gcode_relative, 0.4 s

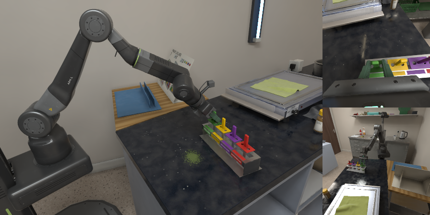R 649 -407 914, 62 -23 -75, -35 -94 0, 32. Base. Camera 4 -862 1366, 55 70 -45, 76 -64 -8

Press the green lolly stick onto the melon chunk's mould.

G91 G1 X-17.5 Y6.3 Z63.7 A0.0 B0.0 C0.0 S72.2
